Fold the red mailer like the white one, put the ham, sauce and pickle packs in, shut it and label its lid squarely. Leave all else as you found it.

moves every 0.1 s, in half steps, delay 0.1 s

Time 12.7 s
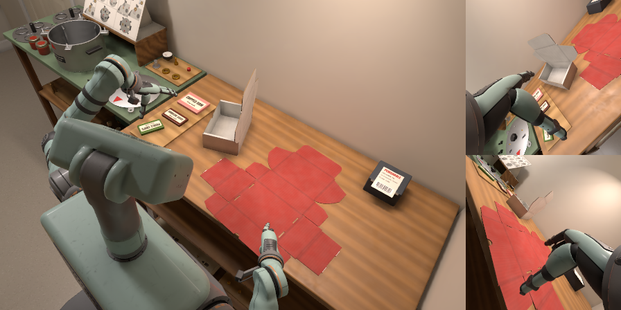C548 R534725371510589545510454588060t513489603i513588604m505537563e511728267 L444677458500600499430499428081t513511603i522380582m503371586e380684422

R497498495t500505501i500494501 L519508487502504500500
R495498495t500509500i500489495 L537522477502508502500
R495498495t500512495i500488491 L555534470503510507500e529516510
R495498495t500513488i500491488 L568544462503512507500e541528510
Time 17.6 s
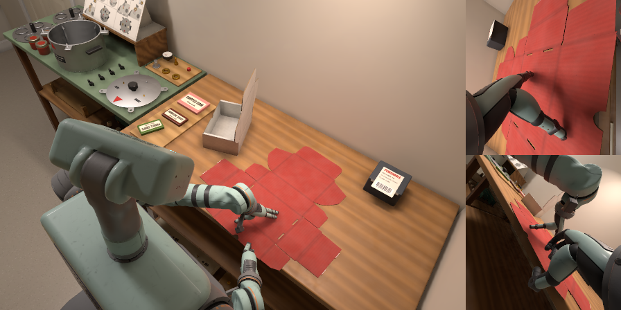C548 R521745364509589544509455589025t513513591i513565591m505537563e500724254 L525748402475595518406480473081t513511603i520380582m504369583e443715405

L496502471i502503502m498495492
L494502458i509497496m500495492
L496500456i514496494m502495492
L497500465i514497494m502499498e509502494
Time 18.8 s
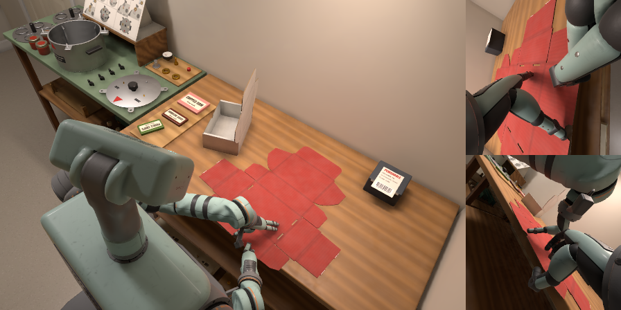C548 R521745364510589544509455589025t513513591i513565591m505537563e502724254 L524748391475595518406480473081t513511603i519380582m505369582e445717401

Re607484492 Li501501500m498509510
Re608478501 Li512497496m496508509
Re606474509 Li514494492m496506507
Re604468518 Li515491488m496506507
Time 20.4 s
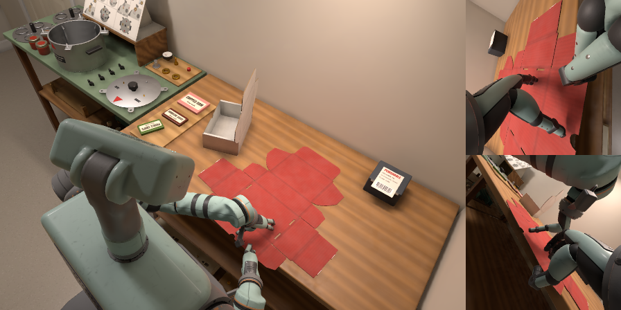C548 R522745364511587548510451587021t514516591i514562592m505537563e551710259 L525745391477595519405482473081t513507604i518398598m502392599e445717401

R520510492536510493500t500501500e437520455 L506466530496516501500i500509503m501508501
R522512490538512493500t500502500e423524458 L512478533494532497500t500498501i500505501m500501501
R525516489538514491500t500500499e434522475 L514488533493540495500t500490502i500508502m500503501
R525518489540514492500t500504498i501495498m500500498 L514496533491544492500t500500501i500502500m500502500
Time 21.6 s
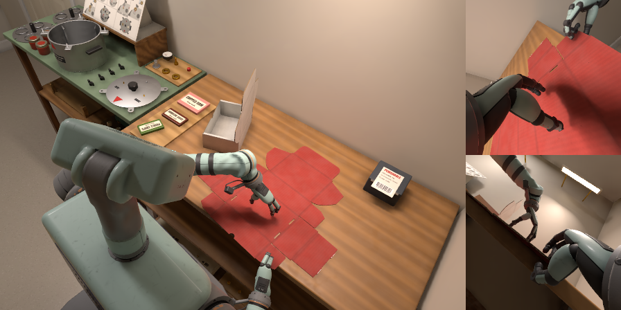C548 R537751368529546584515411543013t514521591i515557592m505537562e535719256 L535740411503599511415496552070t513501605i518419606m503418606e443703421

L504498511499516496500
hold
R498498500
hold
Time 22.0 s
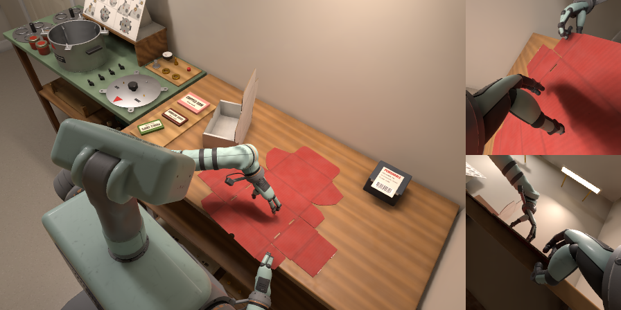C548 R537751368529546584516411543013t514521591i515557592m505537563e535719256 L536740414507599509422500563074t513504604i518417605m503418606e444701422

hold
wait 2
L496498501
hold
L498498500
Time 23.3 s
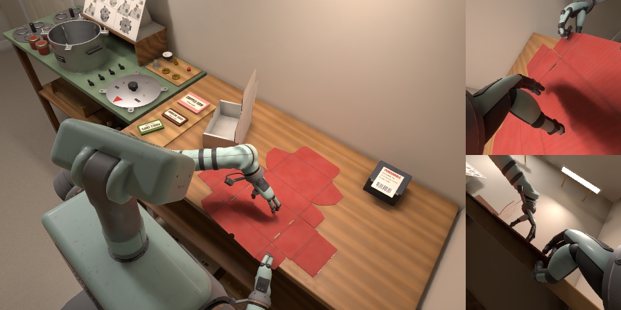C548 R537751368529546584516411543008t514524591i515553592m505537563e535719256 L536741414507599509422500563074t513504604i518417605m503418606e444701422

Ri501495500
Rt500502500i500495500
Rt500503500i499500500
Rt500504500
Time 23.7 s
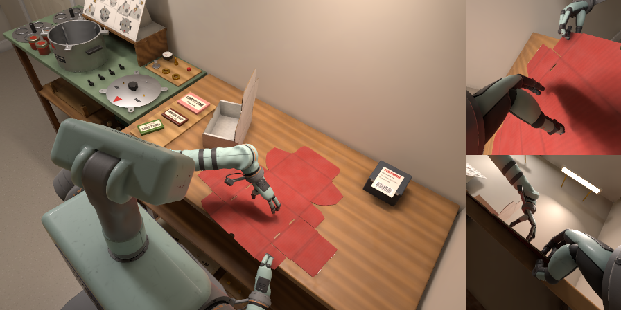C548 R537750368529546584515411543003t515527591i515549592m505537563e535719256 L536741414507599509422500563074t513504604i518417605m503418606e444701422

Rt500504499i500500499
Rt500504500
Rt500504500
Rt500504500
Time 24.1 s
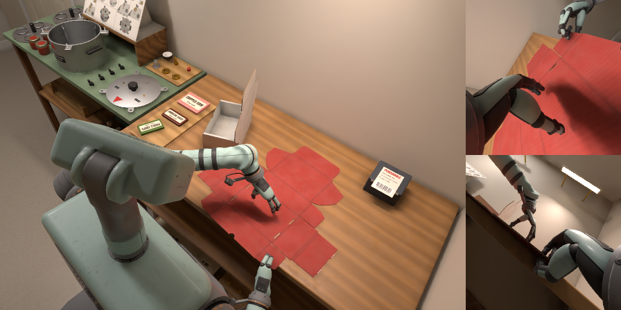C548 R537751368529546584516411543000t515532591i515549592m505537563e535719256 L536741414507599509422500563074t513504604i518417605m503418606e444701422

Rt500499500
Rt501503498i501495498m500500499
Rt501507495i502491496m500500497
Rt501510494i502489494
Rt501509494m500500497
Rt501510494m500500497
hold
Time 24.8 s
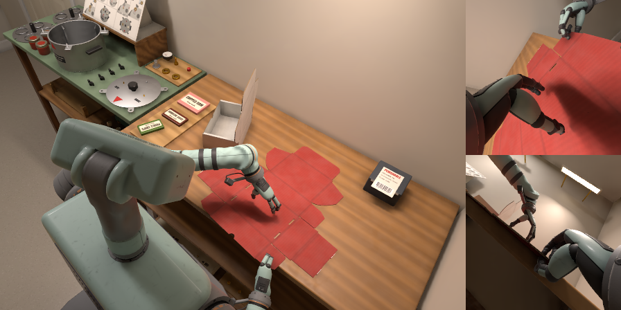C548 R537750368529546584515411543000t515533590i515548591m505537559e535719257 L536741414507599509422500563074t513504604i518417605m503418606e444701422

Rm500500497
hold
R499498496
R503498484m500500498
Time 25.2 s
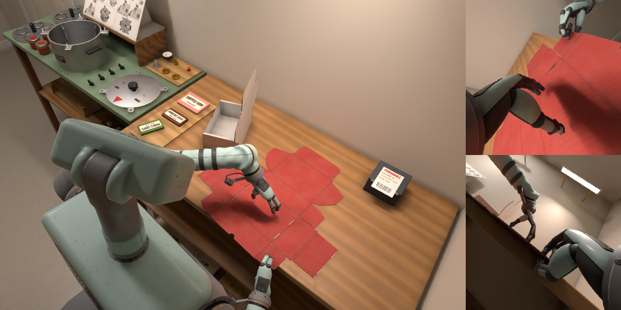C548 R537750368529546584515411543000t515533590i515548591m505537556e535719257 L536741414507599509422500563074t513504604i518417605m503418606e444701422

R508498471
R510498461
R510500457m500501498
R510500459
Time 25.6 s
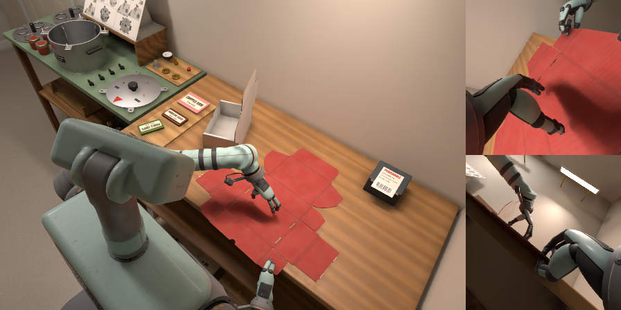C548 R539750362529546584515411543000t515533590i515548591m505537554e536716251 L536741414507599509422500563074t513504604i518417605m503418606e444701422

R508498467
R503498482
hold
hold
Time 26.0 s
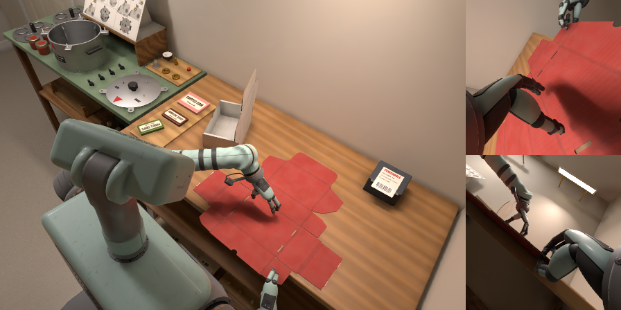C548 R540750356529546584515411543000t514533590i516548591m505538553e537714248 L536741414507599509422500563074t513504604i518417605m503418606e444701422

Rt501507496i501493496 L502498498
Rt500502499i500498499 L506498499500502500500
R498498502496500501500t500499500i500501500 L508498500
R495498507489498502500t500498500i500501500 L510498500
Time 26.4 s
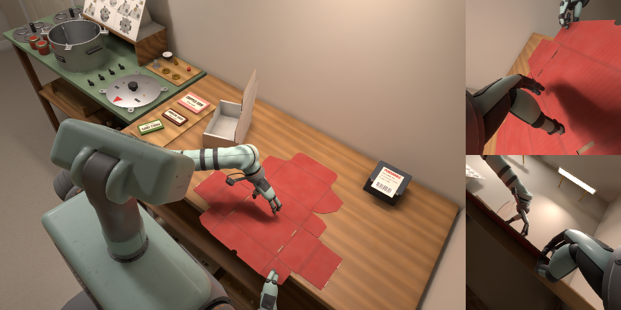C548 R540751356529547583516412544000t514532590i515549591m505538553e537714247 L537741414507599509423500563074t513504604i518417605m503418606e446701421

R489498512481494502500t500498500i500502500 L512498500
R485498515475492503500t500498500i500503500 L512498500500502500500
R482498521470492506500t500493500i499506500m500499502 L512498500
R479496524466490506500t500488500i499511500m500499505 L512498500
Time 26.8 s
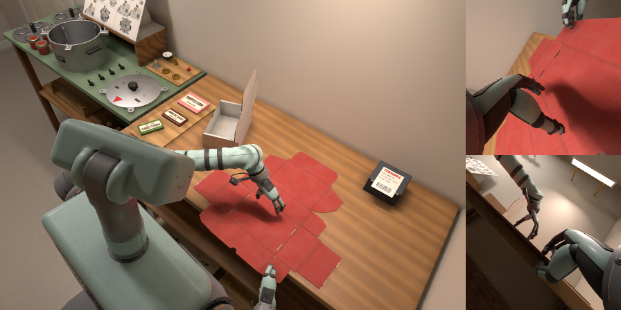C548 R538751359525560576515420558002t514530590i515552591m505538553e538713247 L540741414507599509423500564074t513504604i518417605m503418606e448700421

R477494526464488505500t499484500i498513500 L512498500
R476492528464488507500t499490500m500500505 L510498500
R477496526464488507500t499493500m500500505 L510498500500502500500
R480502520466490506500 L510498500
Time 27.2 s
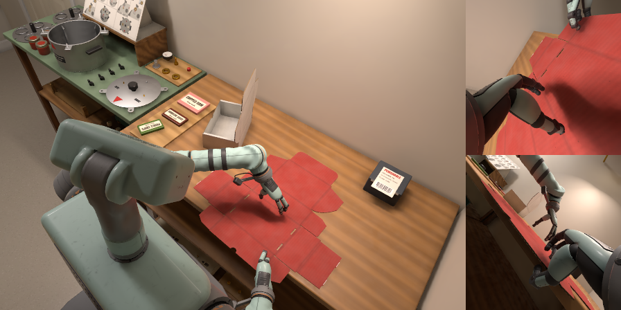C548 R533751365515579559513439578022t513516590i513565591m505537559e541713250 L543741414507599509423500564074t513504604i518417605m503418606e451700420

R485500515475492503500 L508498500
R488498510481494502500m500500501 L504498501
R491498504489496502500
hold
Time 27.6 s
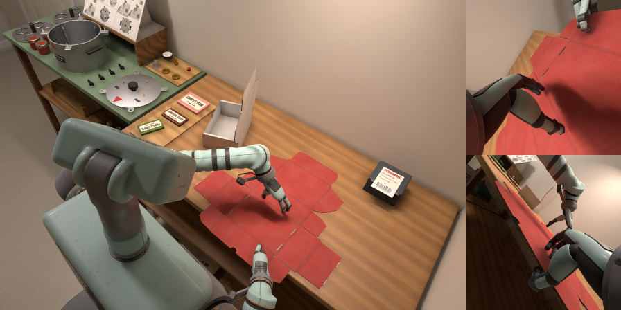C548 R530752368510589545510454588025t513513591i513566591m505537562e553710260 L545742415506599508424500565074t513504604i518417605m503418606e454699419

hold
hold
B499500501
B492499510
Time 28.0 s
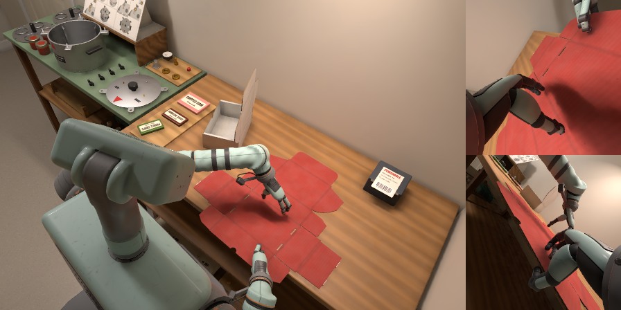C548 R530752368510589545510454588025t513513591i513566591m505537562e554709261 L545742415507599508424500565074t513504604i518417605m503418606e454699419

B483497521
B480496526
B486498518
L498496498
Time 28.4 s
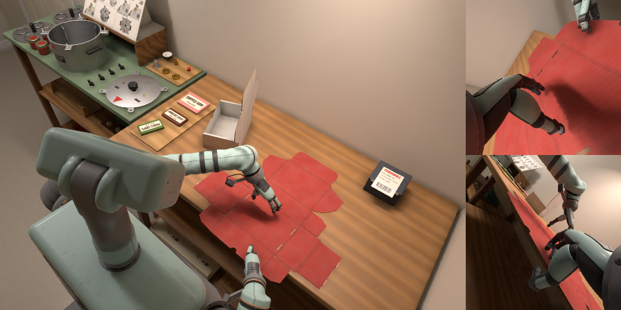C548 R522752366507589545504454589025t513513591i513566591m505537562e553709261 L534741414506599509420500560074t513504604i518417605m503418606e445699414

hold
hold
hold
hold
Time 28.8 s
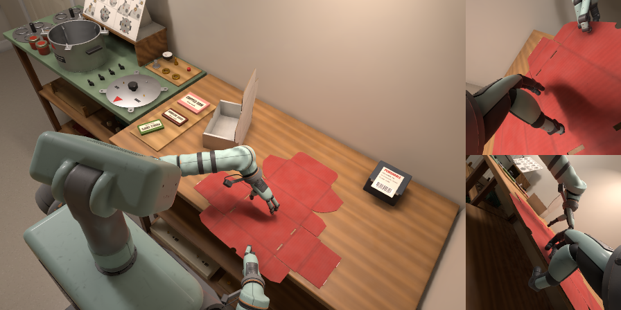C548 R523752367507589545504455589025t513513591i513566591m505537562e553709262 L535742415506599508420500560074t513504604i518417605m503418606e444699413

hold
hold
hold
R502498502
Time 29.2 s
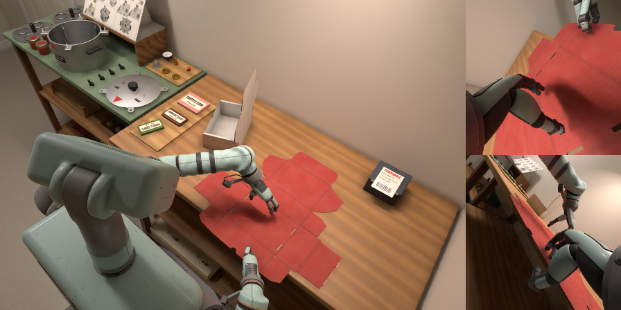C548 R522752366507589545504454589025t513513591i513566591m505537562e553709261 L534741414506599509420500560074t513504604i518417605m503418606e443699413

R500498502
Re478514488
Re445532471
Re425540467
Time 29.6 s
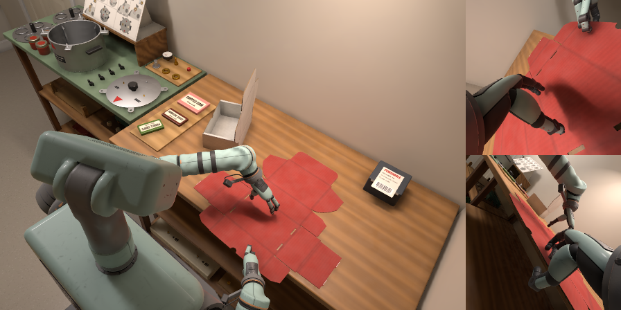C548 R523752366507589545504455589025t513513591i513566591m505537562e551710260 L535742414506599509420500560074t513504604i518417605m503418606e443699413

Re418540472
Re415538477
Re411532485
Re410528491
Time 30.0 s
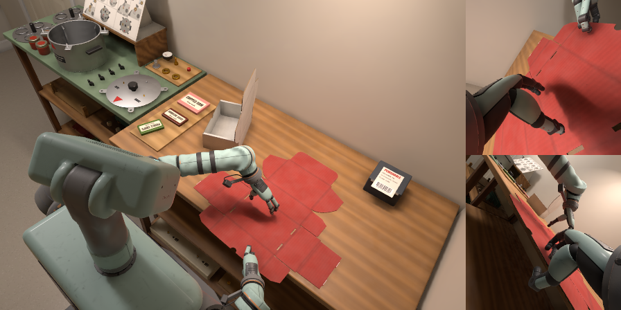C548 R522752366506589545504455589025t513513591i513566591m505537562e529720253 L534742414506599509420500560074t513504604i518417605m503418606e443699413

Re409524498
Re407522506
Re406518512
Re435510512
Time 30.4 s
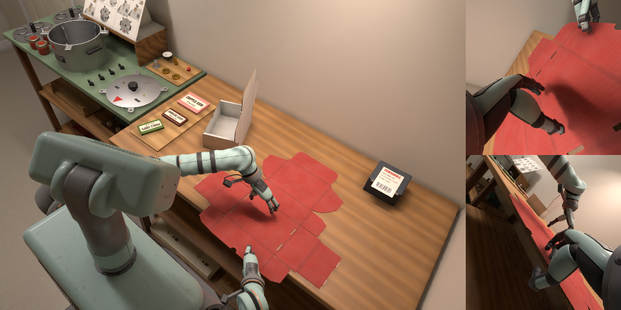C548 R522752366506589545504454589025t513513591i513566591m505537562e509725253 L534742414506599509420500560074t513504604i518417605m503418606e443699413

hold
hold
hold
R498498508500502500500 L499510504500502500500
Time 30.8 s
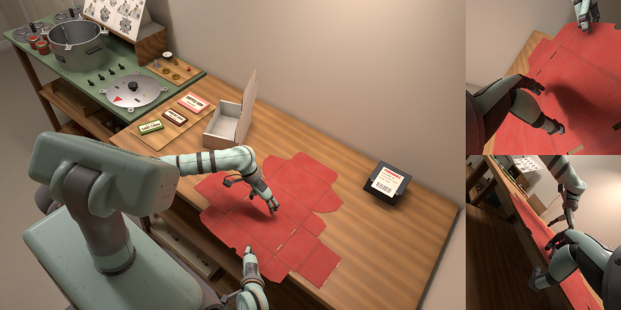C548 R522752366507589545504454589025t513513591i513566591m505537562e506725254 L534742414506599509420500560074t513504604i518417605m503418606e443699413

R499498516500504500500 L498520510500504500500
R501498515 L497522507
R502496509 L498518502
R505496507 L498514500
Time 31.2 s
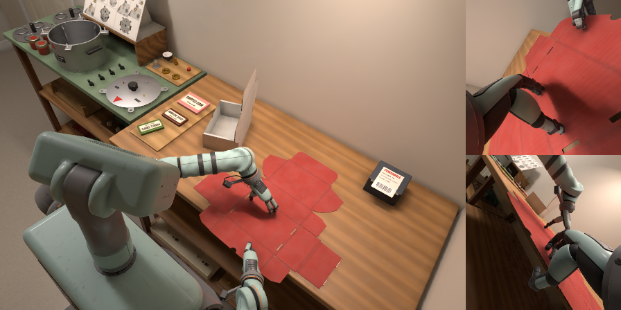C548 R523752369508589545506455589025t513513591i513566591m505537562e504726257 L534746416507599508421500561074t513504604i518417605m503418605e444700411

R509496508 L498514500
R512496511 L498516500
R514494513
R510488510 Li501500500m501499500
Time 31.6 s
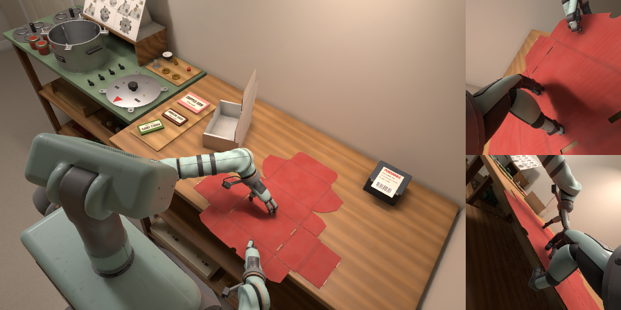C548 R524752371508589545506454589025t513513591i513566591m505537562e506727259 L534746416508599508421501561074t512505604i517417605m503418605e444700411

R505484505498500500500
R503478505496500499500 Lt501499501
R503472507492500500500e507504516
R506462509487500502500e522504525 Li502500500m501499500
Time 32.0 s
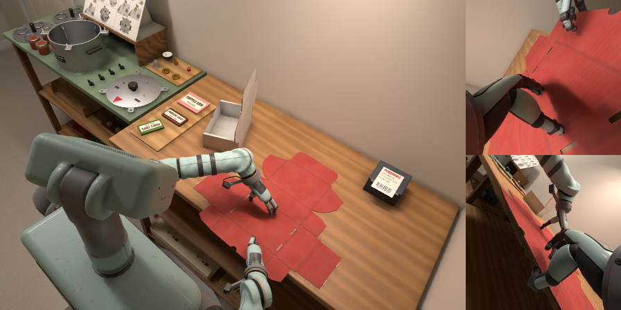C548 R525747372508590542506457590026t514513591i513566591m505537562e507728262 L534746415507599508421501561074t512504605i517417605m503418605e444700411

R511456514484500501500e529506540
R518454524481500502500e543504553
R525454529481500502500t498501499e559500564
R532458537484500501500t498502499e556496568 Lm501499501
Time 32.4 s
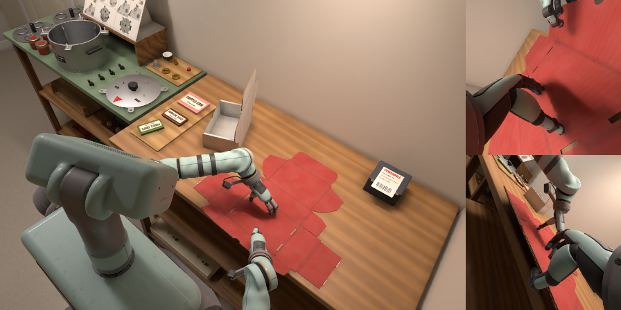C548 R528740375507595532507468594027t514512591i513566591m505537562e513728269 L534746416507599508421501561074t512504605i517417605m504417605e444700411

R537466542488500500500e563490565 Lt501499500i502500501
R538478544492500500500e569482554
R540488545492500500500 Lt501499499
R537496540494498501500 Lt501500500i501500500
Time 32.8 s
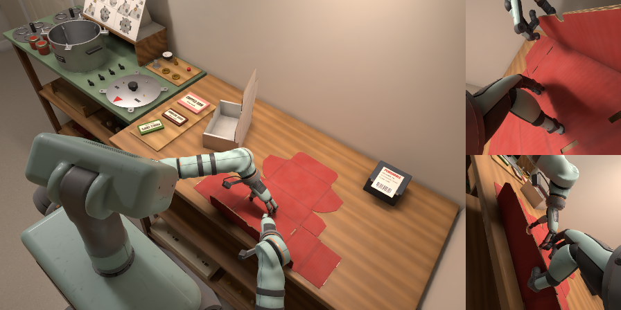C548 R536734384507597524507476597027t514512591i513566591m505537562e526726283 L534746416508599508421501561074t513504605i518417606m504417605e444700411

R532504535494500501500t498503498 Lt500494501i500503500m499502500
R529510530 Lt500489502i500507501m499504500
R524514525496500501500t497503498 Lt500490502i500506501
R519514520t497502499 Lt501492501i500505501m500503500
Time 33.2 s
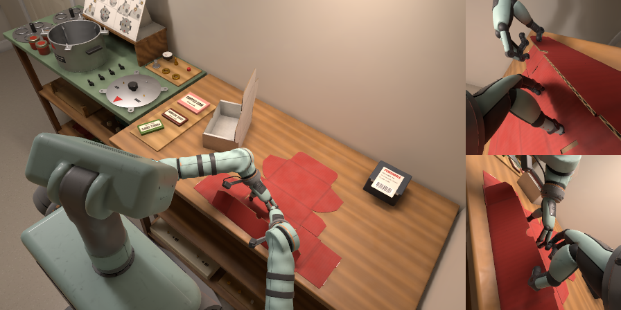C548 R542736391506598519507481598024t514514590i513566591m505537562e533723292 L534746416507599508421501561073t512504605i517418606m503419605e444700411

R515514515498500500500 L500516500t501493501i501504501m500501500
R510508510t499500500 Lt501494501
R505506507498498500500 Lt501495501i502503501
Lt501496500m501500500
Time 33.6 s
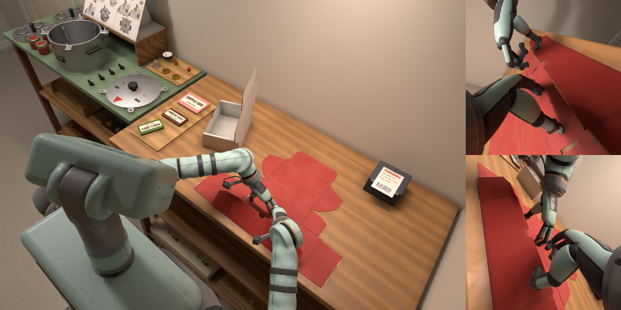C548 R544738393506598518507482598025t513514590i513566591m505537562e534722294 L534746416507599508421501561073t512504605i516418606m503419605e445700411

R503506505500500500500 Lt501497500i502502500m501499500
Rt500500501 Lt501498500
Li502501500
L502500502500500500500t501498501
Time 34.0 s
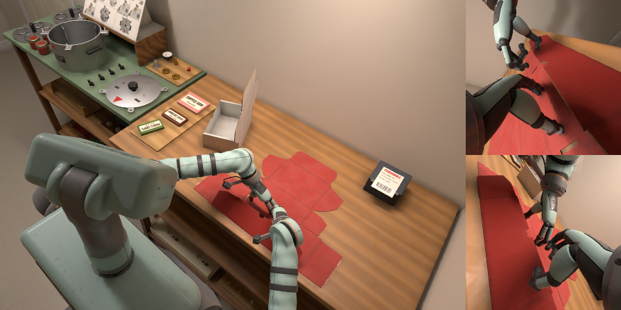C548 R544738393507598517507482598025t514513590i513566591m505537562e534722294 L534746415507599508421501561073t512504604i516418605m503419605e445700411

Rt501500500
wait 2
Rt501499500
R498504500 L500498500
hold
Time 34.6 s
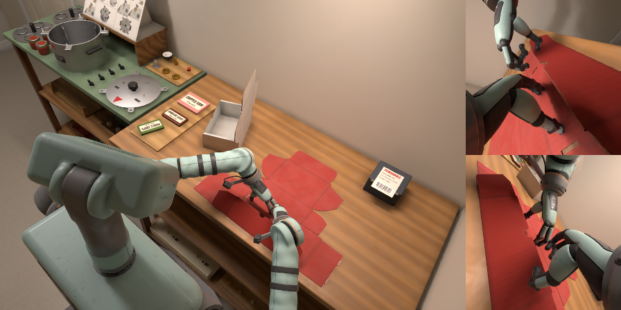C548 R545738393506598517507483598025t514514590i513566591m505537562e535722294 L535746416508599508421501561073t512504605i517418605m504419605e444700411

Rt502499501
hold
Rt502499501 L498498500
R496498497502498500500t503499500 Lt500501500i500499500m500498500
R495492493t502499500 Lt500503500i500497500m500496501
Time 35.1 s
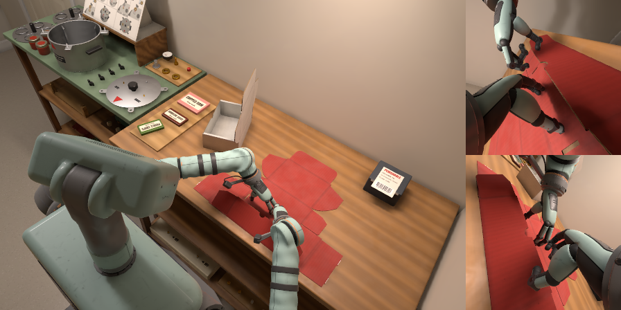C548 R545738393506598517506482598025t515513590i513566591m505537562e535722294 L535746416507599508421501561072t513503605i518418606m504418605e444700411

R487482485504498501500 Lt500505499i500496499m500495500
R476474475506498499500t502499501 Li500496499
R470472466506500499500 Lt500503499
R465470461506500499500 L496496497i500499500
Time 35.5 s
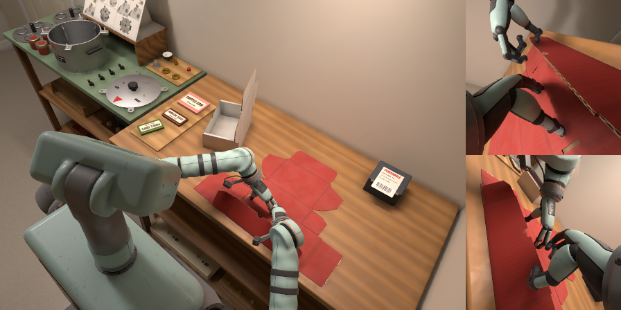C548 R542734390506598520505479598026t517512590i513566591m505537562e533723290 L535746416507599508421501561081t512507604i518414605m504414605e444700411

R464466454 L497492495502500502500
R469464449502498500500t499500500 L493486495
R490474435497498504500t496501500 L485482485500502500500t500499500
R512484419491496504500 L475482473500504500500
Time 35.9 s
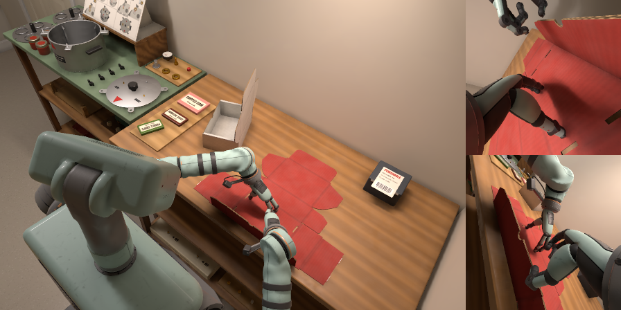C548 R536728381506597523505477597026t518512591i513566591m505537562e531725284 L534745416506599509421500561081t512509604i518413605m504413605e444699412

R524490411487494504500 L467488463502504498500
R527494412487494504500 L462496456502504498500
R527496416487494504500e525478434 L461498458500504498500
R526496421487494504500e522476439 L465498462500504498500
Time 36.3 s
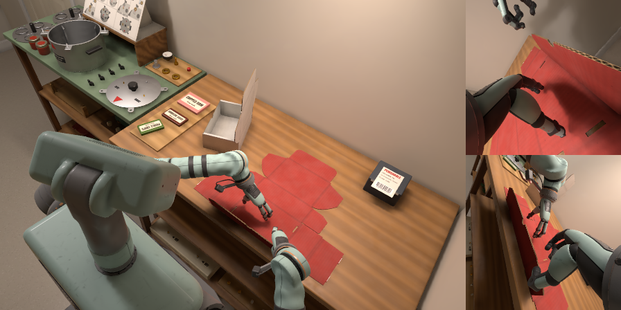C548 R541725361503599515501485599026t514513591i513566591m505537562e537721266 L526743407508599510423500563081t512507604i518413605m504413605e433703413

R521496435489494504500e521476447 L470500468500504500500
R514496450491496502500 L476500475500504500500
R508498471494498501500 L486500487
L494498497
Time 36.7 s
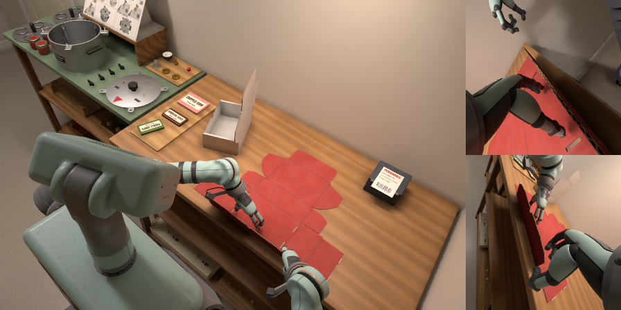C548 R545725348500600508498492600026t514513591i513566591m505537562e540717258 L521743401509599511424500565081t512507604i518413605m504413605e429705412

hold
hold
Rt499500500
Rt500499503i500502505m500500504
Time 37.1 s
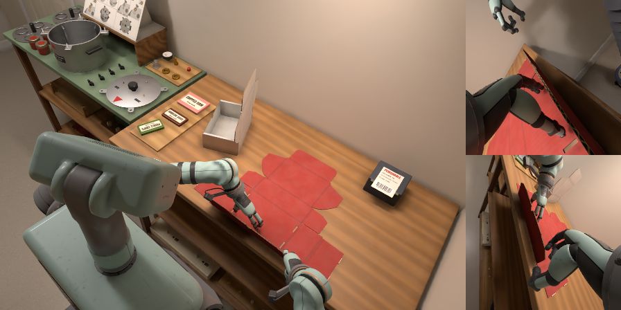C548 R546725347500600507498493600026t514513591i513566591m505537562e540717257 L521743401509599510424500565081t512507604i518413605m504413605e428705412

Rt501493509i501510511m499501517
Rt502485512i502518512m498519535
Rt499480509i503519507m498546538
Rt499485504i504511502m499546525
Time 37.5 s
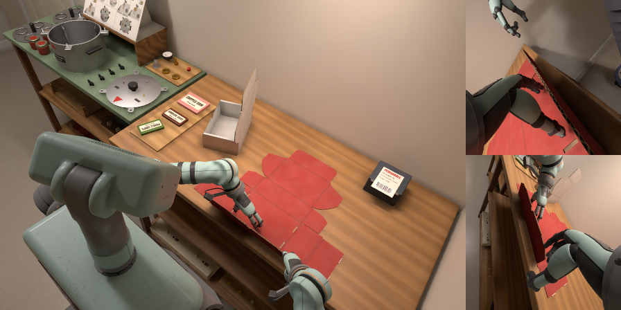C548 R546725347500600507498493600047t515503602i514581604m504544589e541717257 L521743401509599510424500565081t512507604i518413605m504413605e429705412

Ri503504500m500535508
Rt499496499i502501500m500517500
hold
hold
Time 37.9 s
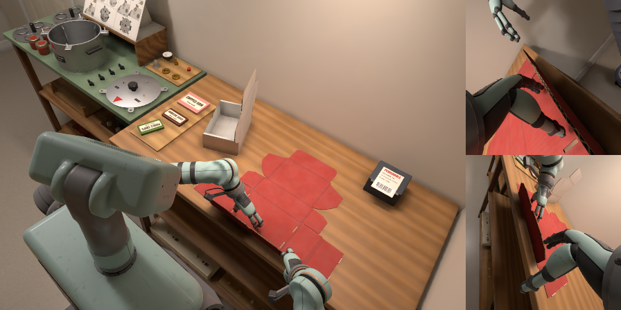C548 R546725347500600507498493600080t513490603i518589604m503589606e541717257 L521743401509599510424500565081t512507604i518413605m504413605e429705412

Rt500499500
hold
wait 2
R498512498t500501501i500497501m500499500 L502506502502498500500t500499500i500502500m500502500
R498530498t500507501i500489501m500493500 L503514505502496500500
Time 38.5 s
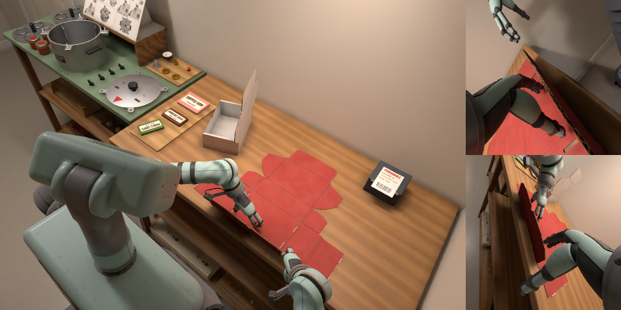C548 R546725347500600507498493600080t513489603i518589604m503590605e541717257 L521743401509599510424500565081t512507604i518413605m504413605e429705412

R498544498t500511501i500485501m500488500 L502516502
R498552498500498500500t500513501m500489500e461516490 L500514500
R498552498t500506500m500490500e463514493 L498512500
R502544498500498500500t500505500m500495500e474510497 L498514502
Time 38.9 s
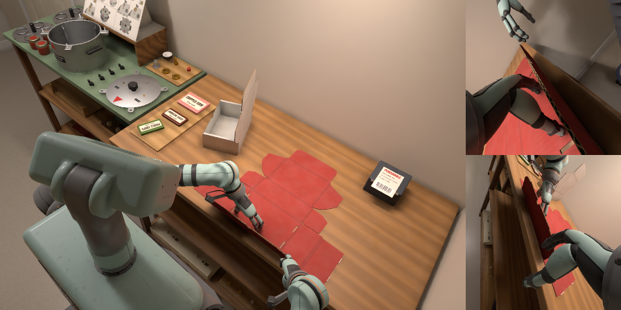C548 R546735347500600507497493600065t513500604i518575605m503579605e534719255 L521746401509599511423500564078t512506604i518416605m504415605e429706411

R514518511t500504500i500497500m500499500 Lt500500501i500500501
R528492524t500512500i500493500m500498500 L500514500
R537484530502506500500t500501500i500501500m500499500 Li501500501
R539486532502512500500i500503500 Lm500501501
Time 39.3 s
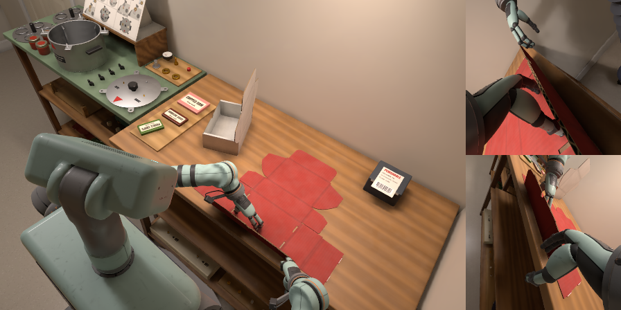C548 R549740349500600507496493600053t513507605i518571605m503575605e533720257 L521747401510599510423501564079t512506604i517416606m504415605e429707411

R535490541504518499500i500504500
R529492550506524499500 Lt501499500
R515494560506526499500e480520561 Li502499499
R498496565506528499500 Lt501498501i502498499
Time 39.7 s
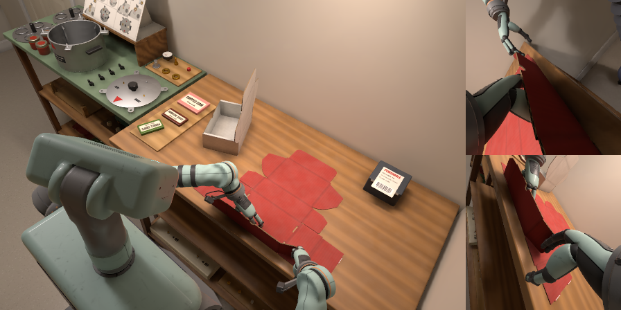C548 R557738360501599511512489599055t513505604i518574605m504573605e534723270 L521747401510599510423501564078t512507604i517417606m504416605e429707411

R480496559507528497500 Li502498499m499500501
R468494551507528497500 Lt501497501i502497498
R464494540505524497500e461512533 Li502497498
R464494528505520497500e478506518 Lt501497501i502497497
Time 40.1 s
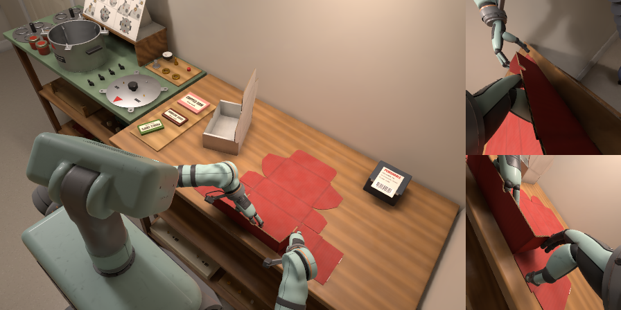C548 R553738371504599514530485594055t513505604i518573605m503573605e527726279 L522747401510599510423501564078t512507604i518417606m504416605e429707411

R477496514502512498500e491504506 Li501496496
Lt501497501i501495496
Li501496498
Li500500502
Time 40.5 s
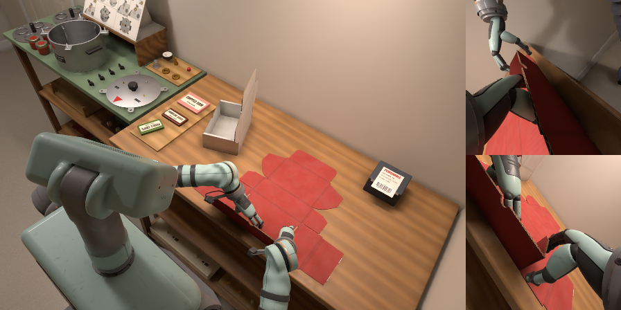C548 R548737375507599515539483590055t513505604i517573605m503573605e524727281 L521747401510599510424501564080t512506604i519413602m503416605e429707411

R502498500500500500500i501501500 Li499503503
hold
R497498504t500506500i500495500m500494500 Li499503501
R492498509t500512500i500489500m500489500e506498503 L500514502500500502500i499503501m499500502
